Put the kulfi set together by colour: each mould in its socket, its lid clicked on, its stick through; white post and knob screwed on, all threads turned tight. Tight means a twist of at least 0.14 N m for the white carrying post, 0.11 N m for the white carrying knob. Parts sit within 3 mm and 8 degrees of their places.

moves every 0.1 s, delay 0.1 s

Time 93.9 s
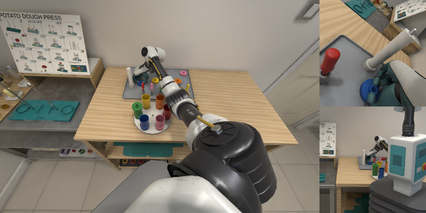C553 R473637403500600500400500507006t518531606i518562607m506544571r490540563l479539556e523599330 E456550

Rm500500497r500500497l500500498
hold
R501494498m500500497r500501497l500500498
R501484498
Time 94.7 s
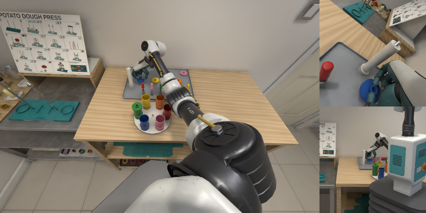C553 R473629403500600500400500507006t518531606i518562608m507544564r490541557l479541551e523597331 E456550

R500461499
R500463499
R500466496500499500500r499501499
R501472491500497500500
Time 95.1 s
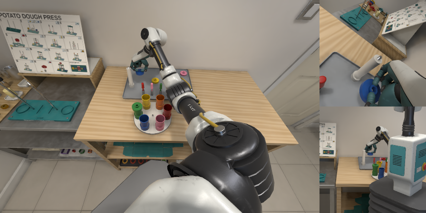C553 R473615403500600500400500507007t518531606i518562608m506545563r490542556l478542551e523593334 E456550

R503480483500494500500
R504485473500491500500
R506490461500487500500
R507493452499483500500
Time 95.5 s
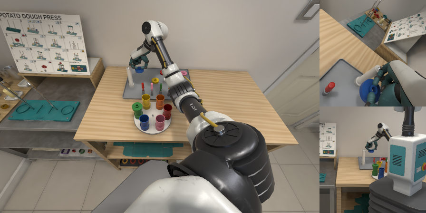C553 R474606396500600501400500497007t518531606i518562608m506545563r490542556l478542551e526592334 E456550

R507496447499481500500
R507497446499480500500
R508498445499480500500
R508498445499480500500
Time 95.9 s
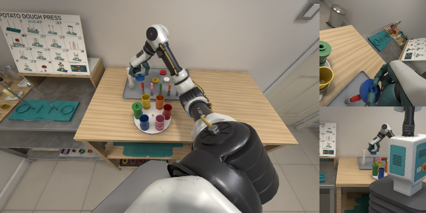C553 R477605376500600501404500473007t518531606i518562608m506545563r490542556l478542551e537597331 E456550

R508499445499480500500
R508499444499480500500
R508499445499480500500
R507499445499480500500
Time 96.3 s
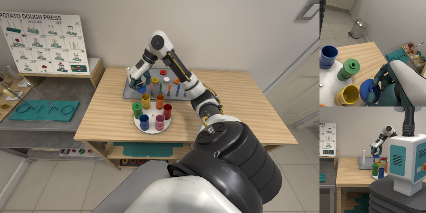C552 R480605355500600501414501448007t518531606i518562608m506545563r490542556l478542551e550598328 E456550

R507501445499480500500
R507502446499480500500
R507504449499481500500
R506507455498483500500
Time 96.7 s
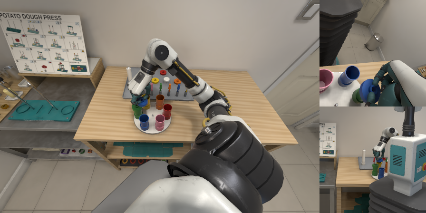C552 R482606337500600501429501430007t518531606i518562608m506545563r490542556l478542551e558596325 E456550

R504510464498487500500
R502511476499492500500
R501509486500496501500
R500504494500498500500
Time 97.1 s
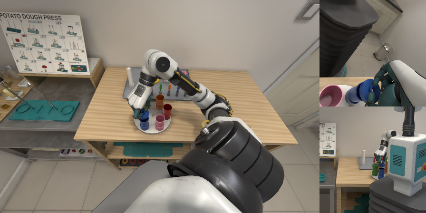C552 R484610323500600500443500418007t518531606i518562608m506545563r490542556l478542551e561599322 E456550

hold
hold
hold
hold
hold
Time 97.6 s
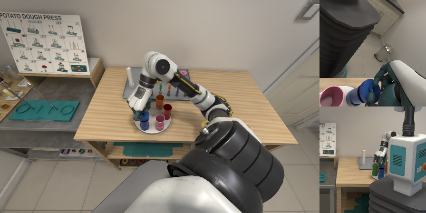C552 R485611322500600500444500417007t518531606i518562608m506545563r490542556l478542551e561600321 E456550

R499499499
R498499499
hold
hold
R499499499
